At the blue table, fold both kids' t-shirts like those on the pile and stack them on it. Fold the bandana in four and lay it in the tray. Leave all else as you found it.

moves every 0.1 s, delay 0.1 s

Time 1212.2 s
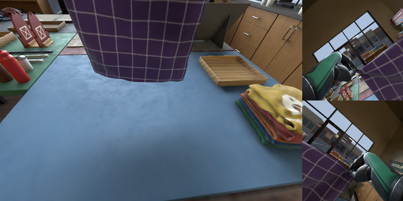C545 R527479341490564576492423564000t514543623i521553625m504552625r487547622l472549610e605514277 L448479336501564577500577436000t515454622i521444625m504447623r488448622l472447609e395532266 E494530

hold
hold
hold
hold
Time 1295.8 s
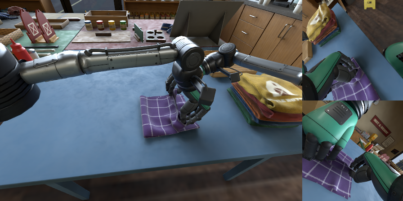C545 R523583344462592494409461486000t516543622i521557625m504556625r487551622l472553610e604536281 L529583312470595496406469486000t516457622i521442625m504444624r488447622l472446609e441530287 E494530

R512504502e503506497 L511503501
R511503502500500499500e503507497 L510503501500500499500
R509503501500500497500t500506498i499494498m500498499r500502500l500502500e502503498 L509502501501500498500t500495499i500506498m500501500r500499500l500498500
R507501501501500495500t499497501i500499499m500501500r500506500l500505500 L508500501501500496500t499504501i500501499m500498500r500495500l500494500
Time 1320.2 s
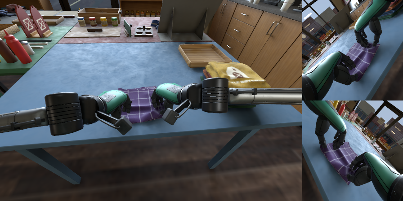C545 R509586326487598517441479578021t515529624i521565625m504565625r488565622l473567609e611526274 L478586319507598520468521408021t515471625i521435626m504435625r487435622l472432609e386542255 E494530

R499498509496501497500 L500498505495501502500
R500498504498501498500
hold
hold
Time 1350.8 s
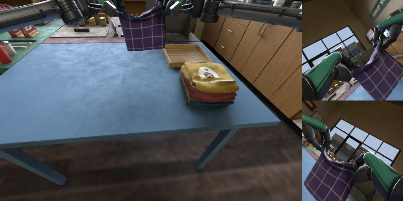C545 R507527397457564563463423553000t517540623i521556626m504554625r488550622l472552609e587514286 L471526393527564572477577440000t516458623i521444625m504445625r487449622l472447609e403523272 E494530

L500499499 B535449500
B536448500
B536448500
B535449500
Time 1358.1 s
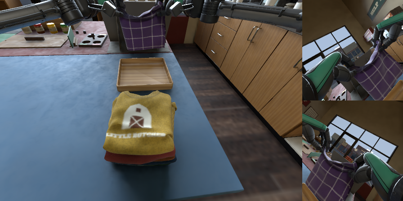C545 R507527398456564564464423552000t517540623i521556626m504554625r488550622l472552609e589515289 L470526394527564572477577441000t516458623i521444625m504445625r487449622l472447609e405524274 E494530

R499515511503500502500 L498512510503500499500
R499518511503500502500 L499514510504500499500
R499519510503500502500 L498514511504499498500
R498519509503500502500 L498516510503499498500
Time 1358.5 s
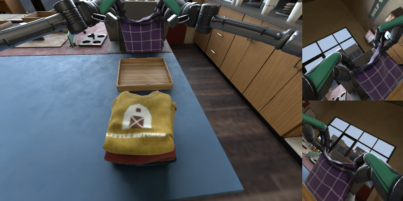C545 R506533402455560566466420549000t517540623i521556626m504554625r488550622l472552609e588526291 L470531398528560575478580444000t516458623i521444625m504445625r487449622l472447609e408531276 E494530

R499520509503500502500 L498516509503500499500
R500520507 L498516507503500499500
R500518504502500501500 L499516504
R500515502 L499515501
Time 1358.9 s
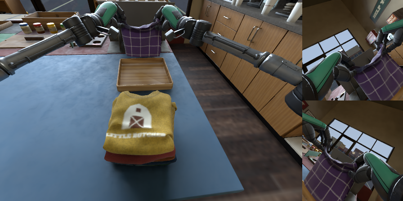C545 R505542406453557567467418547000t517540623i521556626m504554625r488550622l472552609e584538293 L469538402529556577480583447000t516458623i521444625m504445625r487449622l472447609e411541277 E494530

R500515500 L499513500
R500514499500500500500 L500513499
R500514499499500500500 L500513499
R500513500 L501514499499500500500
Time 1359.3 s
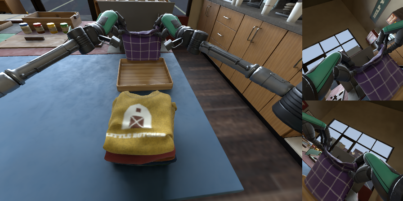C545 R505549406453556568468417546000t517540623i521556626m504554625r488550622l472552609e583546293 L469544402529556578480583448000t516458623i521444625m504445625r487449622l472447609e412547277 E494530

R500513499499500499500 L500514499498499501500
R500513496498500498500 L501513496497500501500
R500512493497500497500 L501513492496500501500
R500511490495500497500 L501512489495500502500
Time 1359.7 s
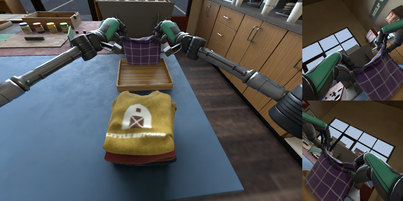C545 R505555406454558567467419548000t517540623i521556626m504554625r488550622l472552609e583548292 L469551401528558576480581445000t516458623i521444625m504445625r487449622l472447609e412550276 E494530

R501510488494500497500 L502512486494500503500
R501511487494500496500 L502512486494500503500
R501512487494500495500 L502513486493500503500e489486496
R501512488494500495500 L502514486492501503500e490484497
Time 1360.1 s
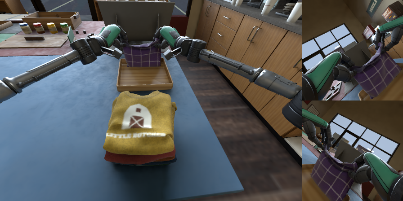C545 R506561400457566562462425554000t517540623i521556626m504554625r488550622l472552609e588541291 L470557396526566571477575438000t516458623i522444625m504445625r487449622l472447609e407546274 E494530

R501512488493500496500 L502513486492501503500e491485497
R501513487493500496500 L502514486492500503500e493487497
R501512487493500495500 L502514486492500503500e494486498
R500512487492500495500 L502514486492500503500
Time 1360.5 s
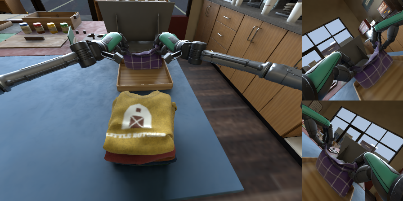C545 R507566396461573556458432560000t517540623i521556626m504554625r488550622l472552609e590536290 L470563390523574564474568431000t516458623i522444625m504445625r487449622l472447609e404542273 E494530

R500513488492500495500 L502515486491500503500
R500513488492500494500 L501513486491500504500
R500513488492500494500 L502514487491500504500
R500512489492500494500 L502513487491501503500
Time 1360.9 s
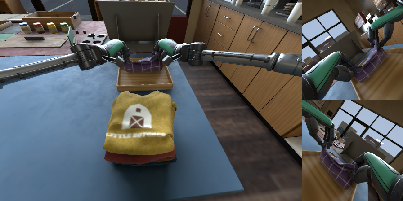C545 R507572390467582547454442567000t517540623i521556625m504554625r488550622l472552609e590526290 L471570384520582554472558423000t516458623i522444625m504445625r487449622l472447609e403537272 E494530

R500511490492499495500 L502512488491501503500
R500506494495500497500 L501507493494500502500
R501501497
R501500499499500499500
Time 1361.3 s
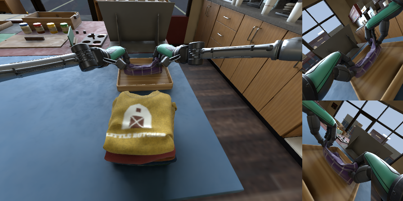C545 R507577386473588539450452572000t517540623i521556625m504554625r488550622l472552609e586517291 L472575380517588544470547417000t516458623i522444625m504445625r487449622l472447609e403533273 E494530

hold
hold
hold
hold
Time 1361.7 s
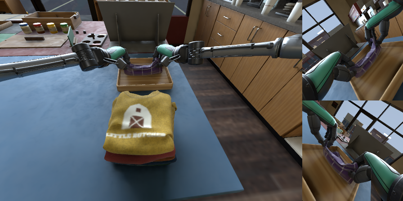C545 R508577386474588538450453573000t517540623i521556625m504554625r488550622l472552609e586516291 L472575379517588544470547417000t516458623i522444625m504445625r487449622l472447609e403533273 E494530

R500499500
L501499500
hold
R500499499
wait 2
R500499500
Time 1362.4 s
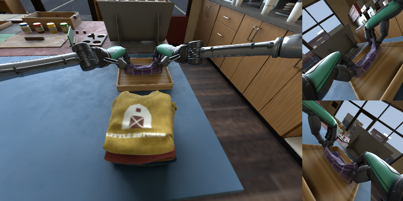C545 R508576386474588538450453573000t517540623i521556625m504554625r488550622l472552609e586516290 L472575380517588544470547417000t516458623i522444625m504445625r487449622l472447609e403533273 E494530

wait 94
R499505495497500498500 L501505495496500502500
R499511491493500496500 L502511490492500504500e503489502
R500512489491500494500 L502513488491500504500e504488502
R501511490492500494500 L501512488491500503500
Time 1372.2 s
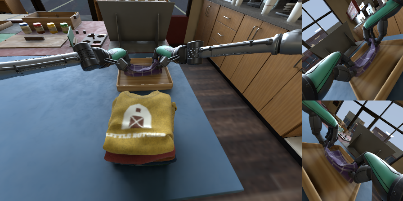C545 R507579384476591534448458575000t517540623i521556625m504554625r488550622l472552609e582512291 L472577377514591539468541415000t516458623i522444625m504445625r487449622l472447609e404531273 E494530

R501507493494500495500e479481499 L502509490492500503500
R501507494495500496500e490492499 L502508493494500503500
R501504496497500498500e496497500 L501504497
R500501497498500499500e498498499 L500500499499500500500
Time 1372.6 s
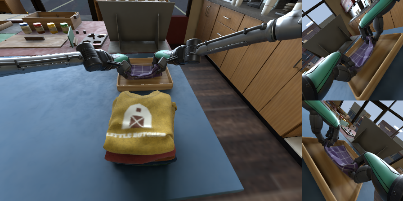C545 R508583381483595526446469578000t517540623i521556625m504554625r488550622l472552609e575504290 L473582373510595529467530411000t515458623i522444625m504445625r487449622l472447609e405528274 E494530

hold
R500500499
hold
hold
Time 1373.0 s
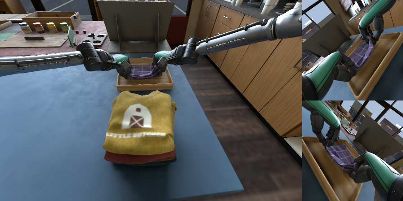C545 R508583380483596524446471579000t517540623i521556625m504554625r488550622l472552609e574503290 L473582373510596528467530410000t515458623i522444625m504445625r487449622l472447609e405528274 E494530

hold
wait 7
R500499499 L500499499
Rt500511496i499492497m500497498r500501500l500501500e502501500 L500499498499500501500t501490496i499507498m500504498r500499500l500499501
R500499498499500499500t499503499i500498499m500501500r500505500l499506500e504503499 L500499497t500499499i499501499m500499499r500494500l500495501
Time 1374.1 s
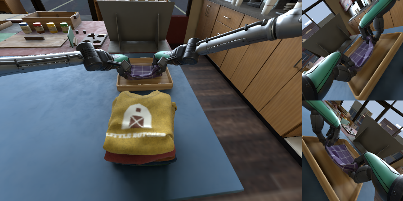C545 R508583380483596524446471579000t517540623i521556625m504554625r488550622l472552609e574503290 L473582373510596528467529410000t515458623i522444625m504445625r487449622l472447609e405528274 E494530

R500500496498500499500t498497501i500502500m500504500r500508500l500508500e505504500 L500499497498500501500t500506501i500498501m500497500r500492500l500493500
R500499495498500499500t498491501i500508500m500509500r500509500l500511500e507503499 L500500496t500512501i500493500m500492500r500488500l500491500
R500499495498500499500t498494501i500504500m500504500r500506500l500506500e508504499 L500499496498500501500t500509502i500496501m500496501r500495500l500494500
R500498495498500499500t499491500i500508500m500507500r500508500l500508500e508504499 L501498495497500501500t500509500i500493500m500493500r500493500l500492500
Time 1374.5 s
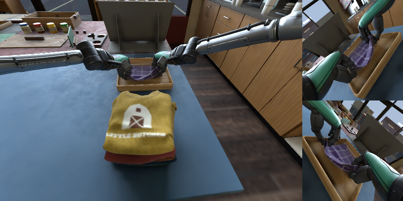C545 R508583378485596522445473579010t515535624i521560625m504560625r488559622l472561609e576505290 L473582371509596525467527410010t515465624i521440625m504440625r487439622l472439609e405527274 E494530

R500498494498500498500t500497500i500502500m500502500r500504500l500503500e508503498 L501498494497501501500t500503500i500498500m500498500r500498500l500496500
R500496493497500498500t500495500i500505500m500505500r500506500l500506500 L501496493497501501500t500504500i500495500m500495500r500495500l500494500
R500495493497500498500t500498500i500502500m500502500r500503500l500503500 L501495492497500501500t500502500i500498500m500498500r500498500l500498500
R501494492497500498500t500496500i500504500m500504500r500504500l500504500e508501497 L502494492497500501500t500504500i500496500m500496500r500496500l501496500
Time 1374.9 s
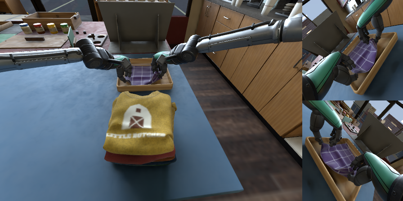C545 R509582376487598518445478580021t515529624i521565625m504565625r488565622l472567609e579506290 L473581369508597521466522409021t515471624i521435625m504435625r487435622l472433609e405526274 E494530

R501493491497500498500i500502500e510503497 L502494492496500501500t500502500i500498500m500498500
R501493492t500496500i500503500m500503500r500503500l500503500 L501493492497500501500t500503500i500497500m500497500r500496500l500496500
R501492493499500499500m500502500l500503500 L501490492m500498500
R501490492t500496500i500504500m500503500r500504500l500504500e510503497 L500489492t500504500i500496500m500496500r500497500l500497500
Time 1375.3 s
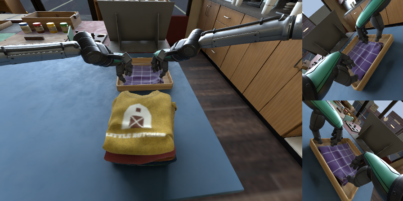C545 R509579372490598515444482581028t515525624i521568625m504568625r487569622l472571609e582506288 L474578365506598517466518408027t515474624i521432625m504432625r487431622l473429609e404524273 E494530

R502486492m500503500e515505495 L499487492499500500500t500503500i500498500m500498500
R504483492t501496500i500504500m500504500r500504500l500504500e516505494 L499483492t500505500i500496500m500496500r500496500l500496500
R504480492l500502500e514503494 L498479493t500503500i500498500m500498500r500498500l500498500
R504480492t500496500i500504500m500504500r500504500l500504500 L498479493t500505500i500495500m500495500r500496500l500496500
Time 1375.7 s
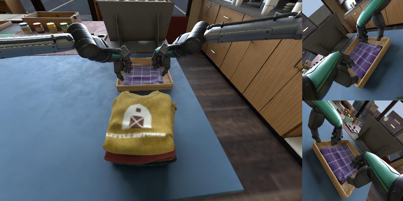C545 R510573369490598515444482581036t515521624i521572625m504572625r487573622l472575609e588507286 L473572362506598516466518408035t515478624i521428625m504428625r487427622l472425609e402521271 E494530

R504479494 L498479493t500502500i500498500m500498500r500498500l500498500
R503483495t500497500i500503500m500503500r500503500l500503500 L498484494t500503500i500496500m500497500r500496500l500496500
R502487496 L498487496t500502500i500498500m500498500
R501493498 L499493498
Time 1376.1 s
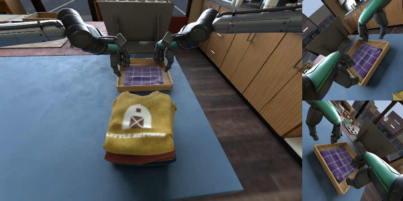C545 R512566367490598515444482581043t515518624i521576625m504576625r487577622l472579609e592506284 L472565360507598516466518408042t515482624i521424625m504424625r487424622l472422609e400518269 E494530

R500497499
hold
hold
R502494499t500498500i500502500m500502500r500502500l500502500 L498494499t500502500i500498500m500498500r500499500l500498500e500493498
R505487497t500497500m500503500r500503500l500503500 L496487497t500503500r500498500e498492496
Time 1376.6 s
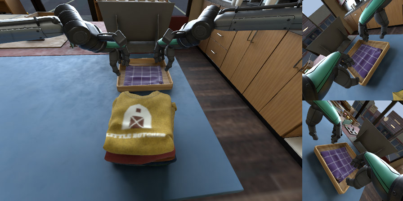C545 R512565366490598515444482581044t515517624i521577625m504577625r487577622l472579609e592506283 L472564359506598516466517408045t515483624i521423625m504423625r487423622l472421609e400518269 E494530

R508481495t500495500i500504500m500504500r500504500l500504500 L493480494t500504500i500496500m500496500r500496500l500496500
R509478493t500497500i500502500m500502500r500502500 L492478492t500502500i500498500m500498500r500498500l500498500
R511475493t500495500i500506500m500505500r500505500l501505500 L490476491500501501500t500505500i500494500m500495500r500495500l500495500
R512474492t500498500i500502500m500502500r500502500l501502500 L489475490t500502500i500498500m500498500r500498500l500498500
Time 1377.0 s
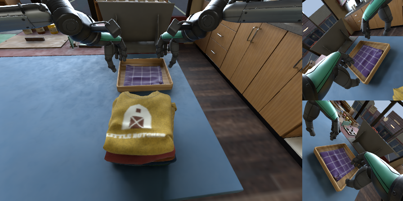C545 R515558365490598515444482581052t515513624i521580625m504580625r487581622l472583609e595504281 L470557357507598516466518408051t515486624i521420625m504420625r487419622l472417609e398515266 E494530

R513477491t500494500i500506500m500506500r500506500l501503500e510494488 L488476489t500507500i500493500m500494500r500493500l501497500
R514478490t500498500i500501500m500502500r500502500l500501500 L488478488t500502500i500499500m500498500r500498500l500499500e491493487
R516480489499501500500t500493500i500507500m500507500r500507500l500504500 L486481487t500507500i500494500m500493500r500493500l501497500
R518482486t500498500i500502500m500502500r500502500 L485482485t501502500i500499500m500498500r500498500l500497500
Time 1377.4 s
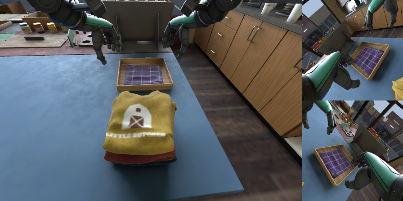C545 R520547361490598515444482581061t515509624i521585625m504585625r487586622l473587609e600502275 L465547352506598516465517408062t514491624i521415625m504415625r487414622l473413610e394512261 E494530

R520483484t500493500i500507500m500506500r500506500l500504499 L482483482t501507500i500493500m500493500r500493500l500493498
R523484481t500498500i500502500m500502500r500501500 L480484479t500502500i500498500m500498500r500498500l500497499
R525484479t500493500i500507500m500507500r500507500l500506497 L477485477t500507500i500493500m500493500r500493500l500493497
R527484478t500498500i500502500m500502500r500502500l500503499 L476485476t500503500i500498500m500498500r500498500l500498499
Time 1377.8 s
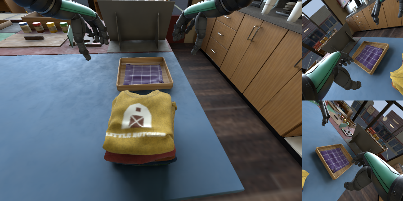C545 R529540354490598515445482582072t515503624i521591626m504590625r487591622l473591609e608503268 L457539345506598516465518408072t515497624i521410625m504409625r487409622l473408608e388511253 E494530

R528485477t500493500i500506500m500507500r500507500l500506497e521517480 L476485475t500507500i500493500m500493500r500493499l500494497e484502474
R528486477t500498500i500502500m500502500r500502500l500502499e520521481 L476486474t500503500i500497500m500498500r500498499l499496498e485503473
R528488478t500493500i500507500m500507500r500507500l500505498e517519481 L477487475t500507500i500493500m500493500r500493500l499491496e486505474
R526489479t500498500i500502500m500502500r500502500l499504498 L478489477t500503500i500498500m500497500r500497500l499494498
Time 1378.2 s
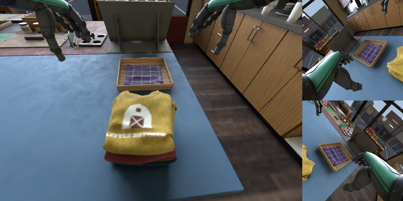C545 R541534345490598515445482582084t515498624i521596626m504596625r487596622l473595607e617510259 L447533334506598517465518408084t515503624i521403626m504404626r487403621l473406607e381513242 E494530

R523489481t501493499i499505500m500507500r500507500l499506497 L480489479t500507499i500494499m500492500r500493500l499492496
R520491483t501497500m500503500r500503499l499505498 L482492481t500503500i499497500m500496500r500497500l500497498
R516494486t500494499i500506499m500507500r500507499l499506497 L486494485t500505499i500494499m500494500r500494500l500496498
R512496490t500496499l499507496 L490496489t500503499i500497499
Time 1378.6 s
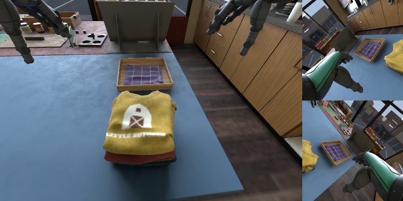C545 R551529337490598515445482582095t515491624i521602625m504602625r487602622l473598606e623516252 L439529325506598517465518408096t515509624i521397625m504397626r487397622l472398604e377516233 E494530

R507498494l500504498 L494498494
Ll500499500
R500499500
hold
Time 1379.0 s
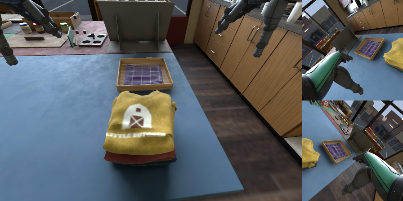C545 R554528334490598514445482582096t515488623i521604625m504606625r487607621l472605602e624519249 L436528322506598516465517408096t515512623i521398625m504394626r487393622l472396602e376518230 E494530

hold
hold
hold
hold
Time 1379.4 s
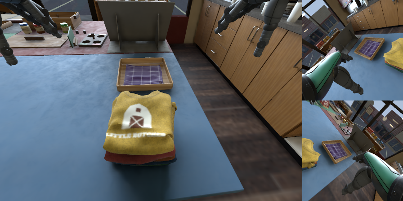C545 R554528334490598514445483582096t515488623i521604625m504606625r487607621l472604602e624518249 L436528322506599516465517408096t515512623i521398625m504394626r487393622l472397603e376518230 E494530

hold
hold
hold
hold
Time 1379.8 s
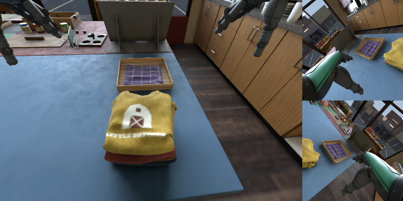C545 R554528334490599514445483582096t515488623i521604625m504606625r487607621l472604602e624518249 L436528322506599516465517408096t515512623i521398625m504394626r487393622l472397603e376518230 E494530

hold
hold
hold
hold
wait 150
done
